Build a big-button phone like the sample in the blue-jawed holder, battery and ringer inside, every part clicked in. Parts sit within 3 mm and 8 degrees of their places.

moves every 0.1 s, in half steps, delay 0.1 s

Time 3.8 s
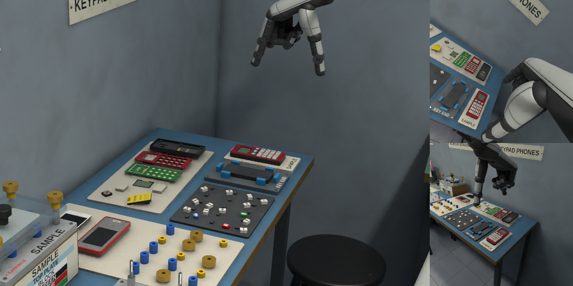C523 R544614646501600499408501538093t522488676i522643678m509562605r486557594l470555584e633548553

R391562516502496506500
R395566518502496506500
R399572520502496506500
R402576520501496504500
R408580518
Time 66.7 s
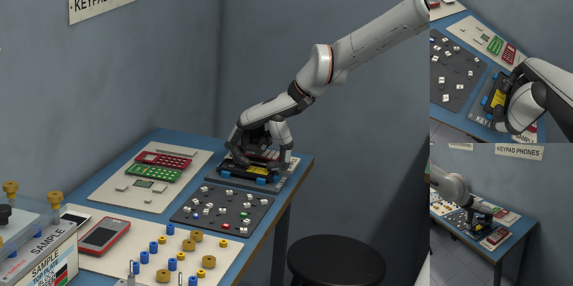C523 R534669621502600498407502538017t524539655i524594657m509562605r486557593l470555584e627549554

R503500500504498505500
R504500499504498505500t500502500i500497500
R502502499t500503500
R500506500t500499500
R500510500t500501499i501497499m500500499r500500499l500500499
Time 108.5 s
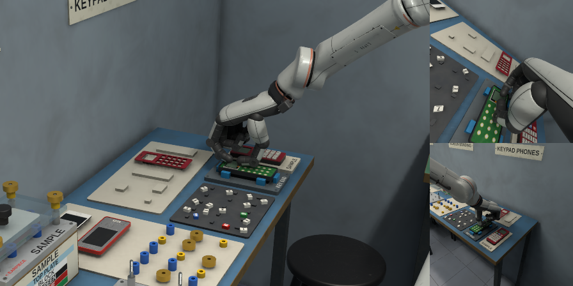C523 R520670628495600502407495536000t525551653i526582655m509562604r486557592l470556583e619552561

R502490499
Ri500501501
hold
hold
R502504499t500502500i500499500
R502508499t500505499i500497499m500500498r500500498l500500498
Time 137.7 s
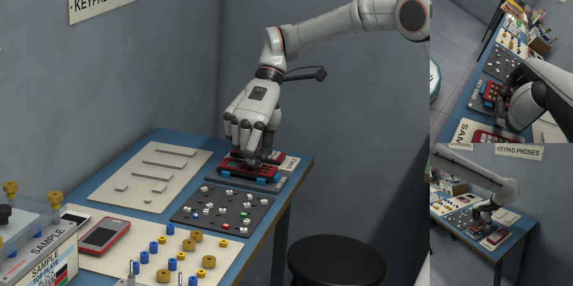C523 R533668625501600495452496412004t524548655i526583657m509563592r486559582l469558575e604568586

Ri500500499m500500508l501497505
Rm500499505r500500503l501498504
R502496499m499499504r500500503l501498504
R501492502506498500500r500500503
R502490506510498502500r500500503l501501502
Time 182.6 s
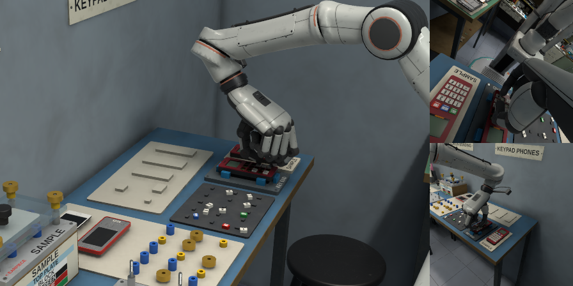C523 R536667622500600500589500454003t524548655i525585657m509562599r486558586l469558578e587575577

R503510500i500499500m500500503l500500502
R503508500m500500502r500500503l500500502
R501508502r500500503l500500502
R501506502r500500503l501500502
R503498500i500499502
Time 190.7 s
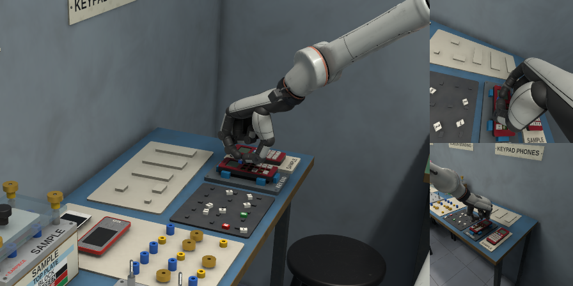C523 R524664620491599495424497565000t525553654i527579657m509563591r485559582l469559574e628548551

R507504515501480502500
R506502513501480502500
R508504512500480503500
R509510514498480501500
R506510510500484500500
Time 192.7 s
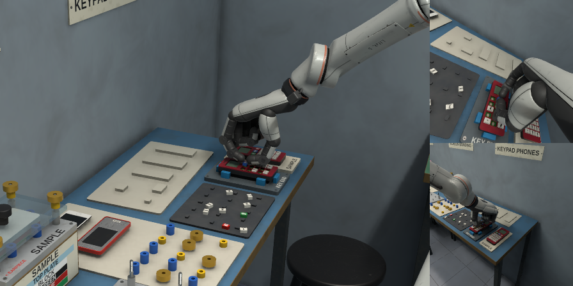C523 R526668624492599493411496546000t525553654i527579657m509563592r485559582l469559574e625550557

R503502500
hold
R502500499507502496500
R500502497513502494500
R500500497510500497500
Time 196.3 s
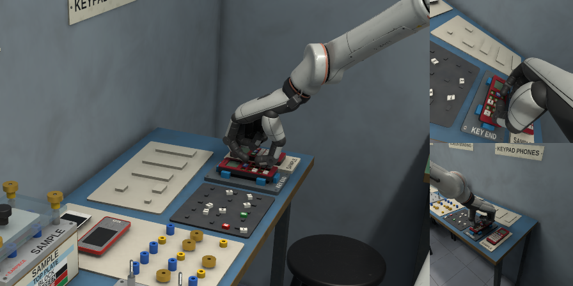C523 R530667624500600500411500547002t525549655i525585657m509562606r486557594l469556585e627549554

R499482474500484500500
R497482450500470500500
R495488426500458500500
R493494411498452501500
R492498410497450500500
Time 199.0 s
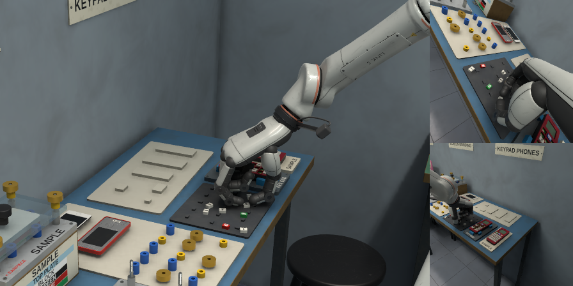C523 R525675587500600500402500481000t525552655i526582657m509562606r486557594l469556585e625549552

Rt500500499i500498499m500500498r500500499l501500499
R501496502t500502498i500497498m500499495r500500496l501500496
R504480507t500504498i500496498r500500496
R503460516498496501500m500500495r500500496l501501496
R503448529497484500500m500500495r500500496l501501496
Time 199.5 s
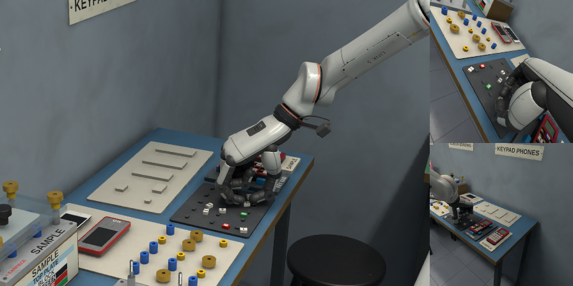C523 R525673587500600500402500482000t524551654i526581656m509561602r486557590l470556582e626548551

R506448545497474500500r500500496
R508466556496462498500m500500496r500501496l500501497
R507484564493450498500m500500496r500501496l500501497
R508498569492444496500
R508500569492444496500m500501497r499501497l500501498
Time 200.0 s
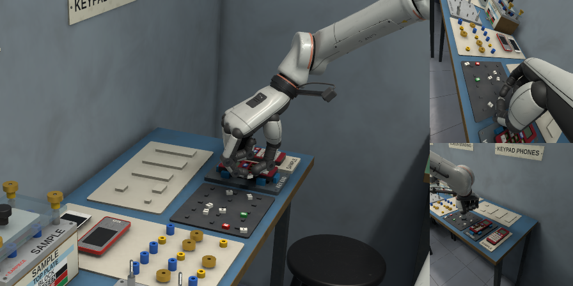C523 R526663599500600497411499454000t524552654i526581656m509561595r486558584l470557577e621551559

R507504567492446496500
R507508564493448495500
R507510557495454494500m500501499r500502499l500500499
R505510546496462495500
R504514533497474497500
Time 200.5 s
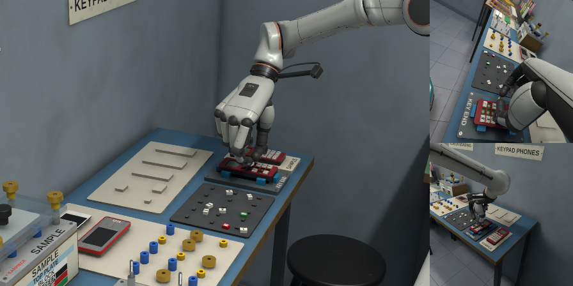C523 R528664617505600492444496417000t524552654i526581656m509563592r486559582l469559574e604565581

R504518523497484497500
R503512510
hold
R502498499
hold
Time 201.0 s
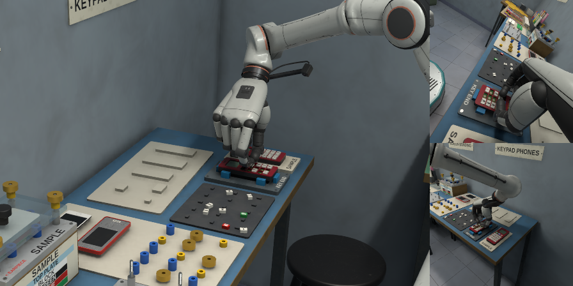C523 R529667622508599491456495411000t524552654i526581656m509563591r486560581l469558574e599572587

hold
R502500499
R503502500
R503504500
R500504500
R500502500
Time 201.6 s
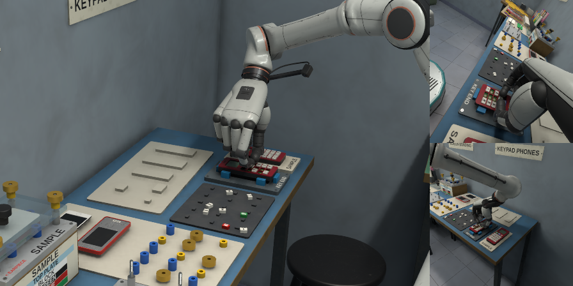C523 R529668622508599491455495411000t524552654i526581656m509563591r486560581l469558574e599572587

R501500502501500502500
R503500500505500509500
R504500499506500513500
R504500499505500509500
R502500499
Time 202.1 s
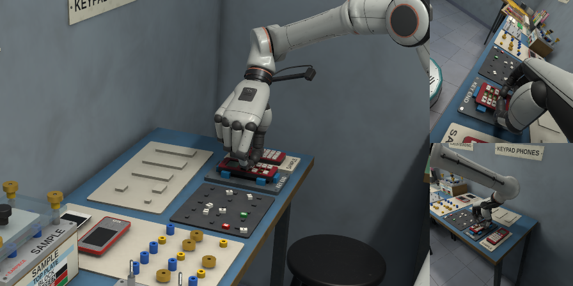C523 R529668623502600494456495410000t524552654i526581657m509563591r486560581l469558574e601569586

hold
R502498499
Rt501503499i501497499
Rt500501500i500499500
Rt500499500i500501500
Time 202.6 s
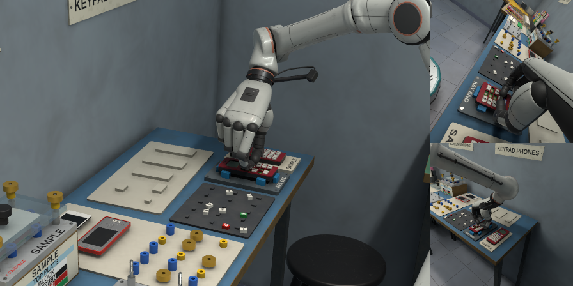C523 R529668623501600495456496410000t524552654i526581657m509563591r486560581l469558574e602569585

Rt500498500i500502500
Rt500497500i500503500
Rt500496500i499504500m500499505r500498503l500499502
Rm500500508r500498506l500500505
Rm500499510r500499505l501499504
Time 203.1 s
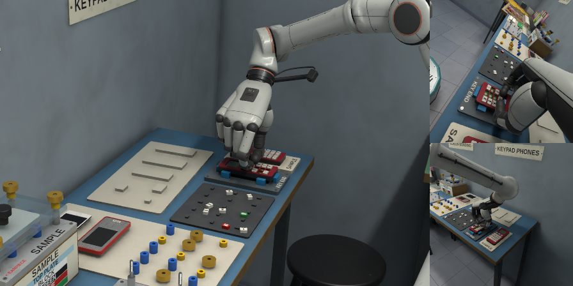C523 R529668623501600494456496410003t524549654i525585657m509563592r486559582l469558574e602569585

Rm500500503r500499503l501499503
R502496499m499500503r500500503l501497505
R502494499501500502500m499500503
R501492502507500502500m500499505r500500503l501499504
R502490506510500502500m500500503r500500503l501500502
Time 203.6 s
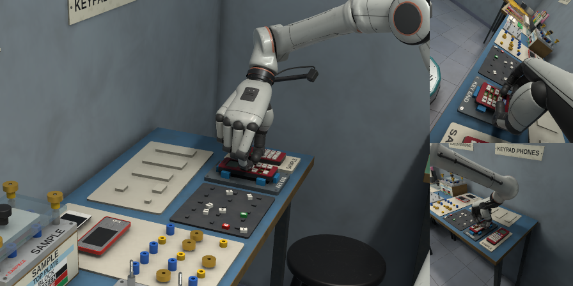C523 R529668623501600495456496410006t524547654i525587657m509562601r486558589l469555582e602569585

R502492514507500502500m500500503r500500503
R502498521r500500503l500500501
R503506516
R502508506m500501500
R502508499
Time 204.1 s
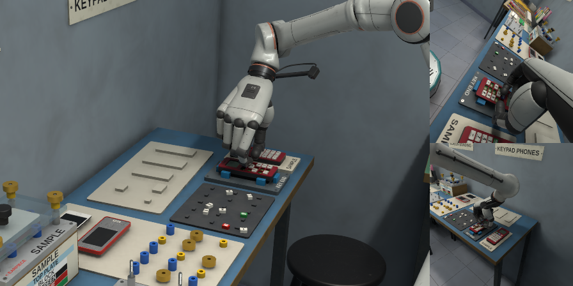C523 R529668627500600499456499410005t524547654i525587657m509561605r486558593l470555584e602569585

R502510499
hold
hold
R503496500
R503488500502500499500
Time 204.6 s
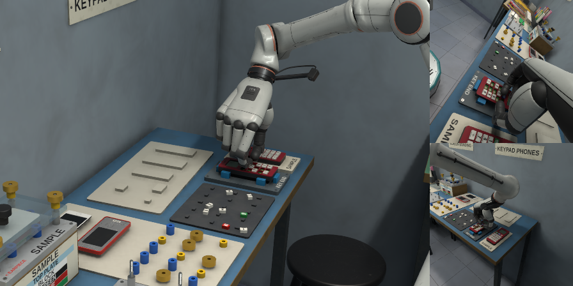C523 R529668627500600499456499410005t524547654i525586655m509562605r486558594l470555584e602569586

R503488500i500500501
hold
hold
hold
R496488483500496500500i500498499
R489480465500490500500t501503499i501496498m500500499r500500499l501501499
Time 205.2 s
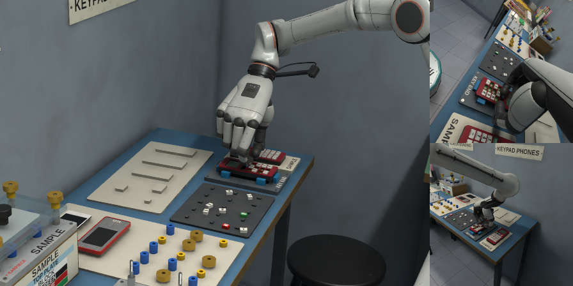C523 R529667627500600500456500410006t524547654i525587657m509562605r486558594l470555584e602568585

R479480434500482500500t500501500i500499499m500500501r500499500l501500500
R471486410500476500500t500503499i500497499m500500499r500500499l500500499
R465492396500474500500t500504499i500496499m500500496r500500496l500500497
R463496395500474500500t501506498i501494498l501501496
R463504395499474498500t500499501i500501501m500500502r500500502l500500502
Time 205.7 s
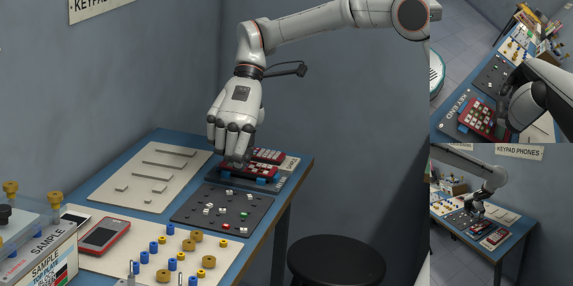C523 R522663608500600500472500404001t524550653i526583655m509562603r486557592l470555583e600565577

R466510401497476500500m500500503r500500503l500500503
R471522420498482501500m500500503
R480530439498488501500m500500502r500500501
R486530459
R493524477498498501500
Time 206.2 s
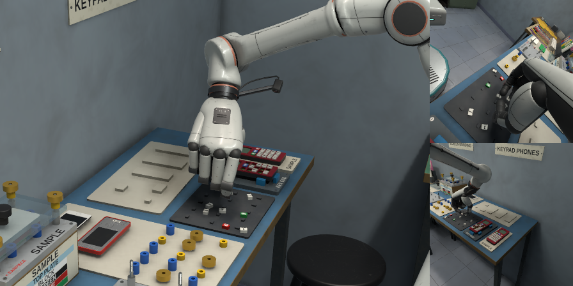C523 R514668584501600501492501400002t524549654i526584656m509561605r486557593l470556584e594565568

R498514491
hold
R503498500
R503498500498500501500
hold
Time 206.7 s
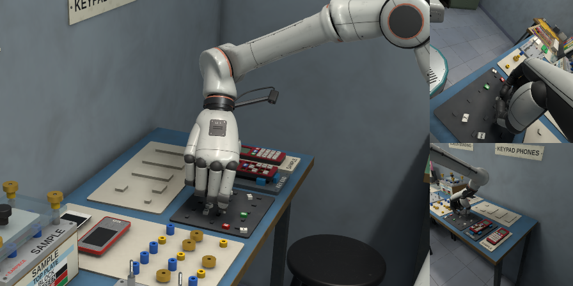C523 R512672581501600500493500400002t524549654i526584656m509561606r486557594l470556584e592566568

hold
R500502497
R499506493500498500500
R499510493
R500510494
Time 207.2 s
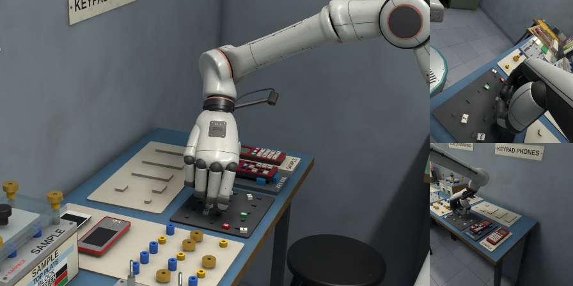C523 R512672580500600500493500400002t524549654i526584656m509561606r486557594l470556584e592566568

R500508497
R502506499t500503500i500498500
Rt500506500i500495500
hold
Rt500504500i500495500
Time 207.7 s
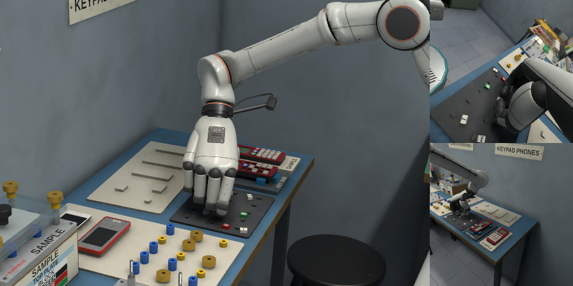C523 R512675579500600500494500400000t524552654i526582657m509561606r486557594l470556584e591567568

Rt500503500i500498500
Rt500500499i500498499m499501499
Rt501502498i501496497m500500496r500500496l501501497
Rm500499495l501501496
R503494500t501504498i501496498m500500495r500500496
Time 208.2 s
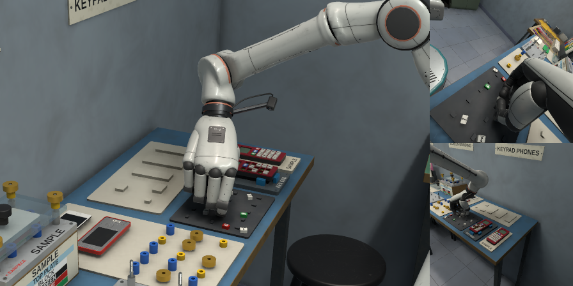C523 R512675579500600500494500400000t524554655i526579657m509562604r486557593l470556584e591567568

R505476506500504500500m500500495r499500496l500501497
R512456514500510500500m500500495r499500496l500501497
R519448526500522500500m500500496r500501496l500501497
R523454533497536500500m500500496r500501496l500501497
R524472537496546498500
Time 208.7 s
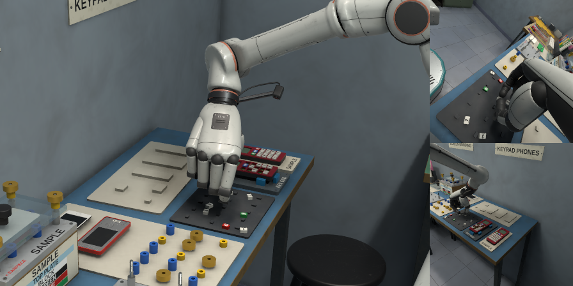C523 R514667582501600500485500401000t525553654i526579656m509561596r486557586l469558578e596563567

R527486538497554497500m500501497r500501497l500501497
R528494539499556498500
R528492539497556500500m500502498r500502498
R528494539497558500500
R527494538499556498500
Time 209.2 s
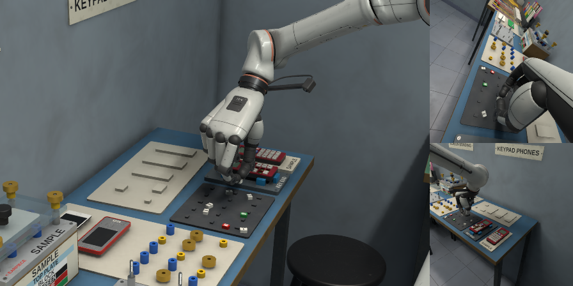C523 R521663593502600496439498421000t525553654i526579656m509563592r486559582l469559574e609556566

R528496539499556498500
R528496539498558501500
R529498538500556503500
R529500538498556501500
R529504538498558501500
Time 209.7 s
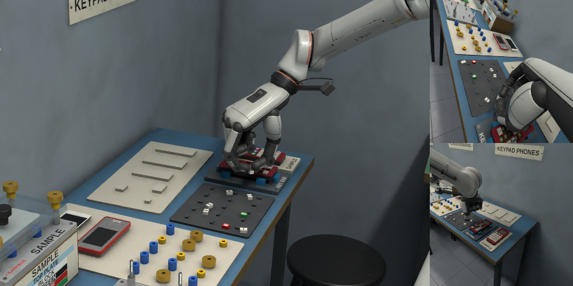C523 R528662603499600492407497465000t525553654i526579656m509564591r486560581l469559574e621551560

R528504539500556500500
R529504538500556500500
R528504539501556502500
R526506533501550502500
R522508529500542500500
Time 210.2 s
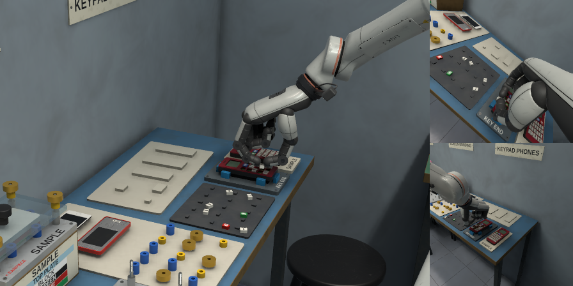C523 R535664614494599491402496519000t525553654i526579656m509564591r486560581l469559574e630548553

R517512523500532500500
R512514514503522500500
R507510505503512500500
R501502502
hold
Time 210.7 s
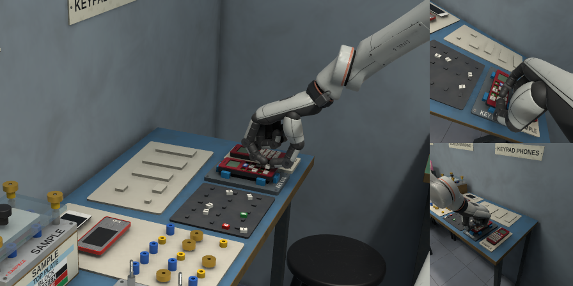C523 R538667619491599492411495545000t525553654i526579656m509564591r486560581l469559574e633547550

hold
R500502497500502500500
R502504496500506500500
R503506497
R502504499500502500500
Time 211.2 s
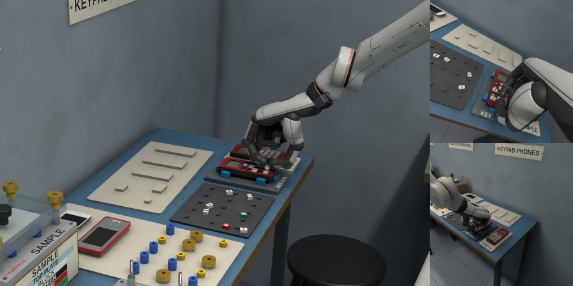C523 R538667619491599492412495547000t525553654i526579656m509564591r486560581l469559574e633547550

R501502502
R503502500502500499500
R502502499507500496500
R500500497512500492500
R500500497510500494500
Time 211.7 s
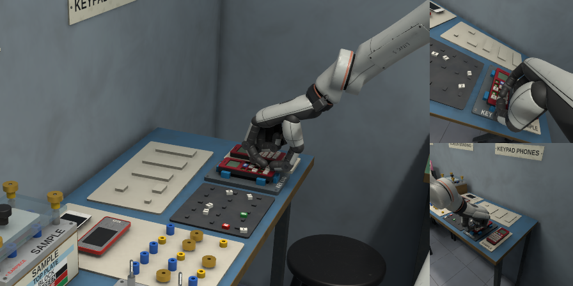C523 R539669619493600496412496547000t525554654i526579657m509564591r486560581l469559574e633547549

hold
hold
hold
Rt500503499i500497499
Rt500501500i500499500
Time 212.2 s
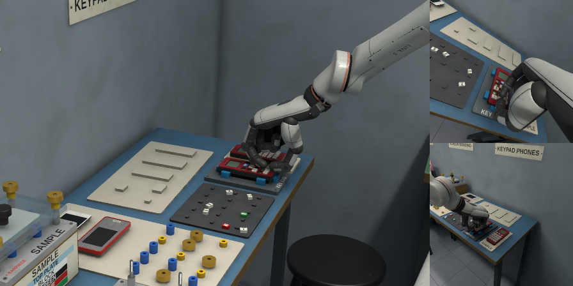C523 R539669619495600499412496547000t525554654i526579657m509564591r486560581l469559574e633547548

Rt500499500i500501500
Rt500498500
Rt500497500i500502500
Rt500497500i499504500m500499505r500499503l501498503
Rm500499508l501498505
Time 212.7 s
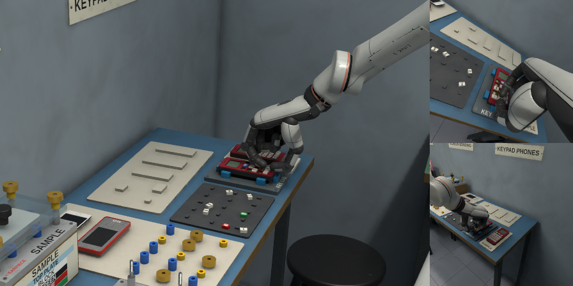C523 R539669619495600499412496547000t525551655i526581657m509564591r486560581l469559574e633547548

Rt500498500m500500509r500498509l500500505
Rm500500503l500500505
R502496499m499500503r500499507
R502494499m499500503l500500502
R503492497500500494500r500500503l500499502
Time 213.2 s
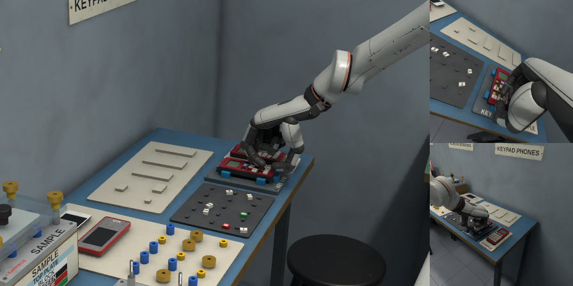C523 R539668619495600499412496547003t525549654i525584657m509562600r486557592l469557581e633547548

R506490498502500490500m500500503
R513492500502500493500m500500503
R520498499l501499501
R516506500m500500502
R507510499l501499501
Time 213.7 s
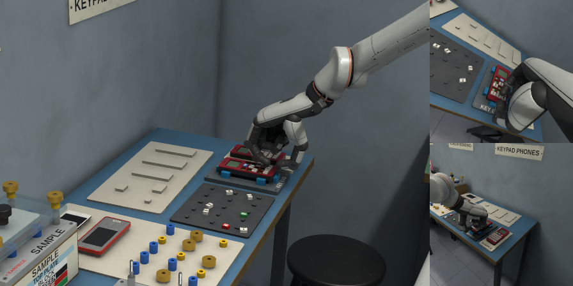C523 R542667619499600500412499547003t525549655i525585657m509562604r486557594l469556584e635547546

R503512500
R502510499
R502508499
R503506497499500498500
R503498497
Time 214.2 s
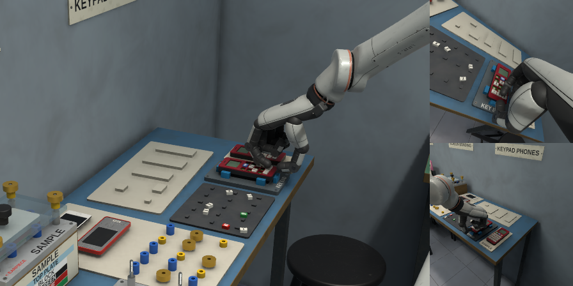C523 R542669619499600500412499547002t525549655i526584656m509562605r486557594l470555584e635547547

R503490497i500500501
R502490499
Rm499500500
hold
hold
R488488489500504500500
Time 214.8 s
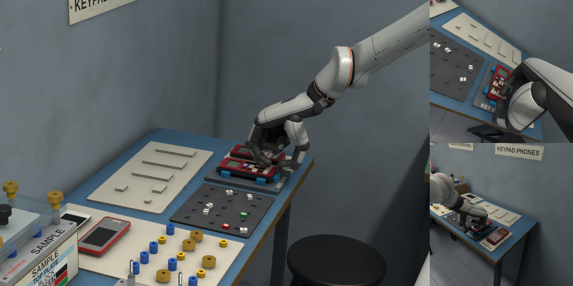C523 R542667619500600500412500547003t525549655i526584657m508562605r486557594l470555584e635547546

R477480475500508500500
R466482463500510500500i501500500
R460490458500512500500
R455492457500512500500
R454492455500512500500
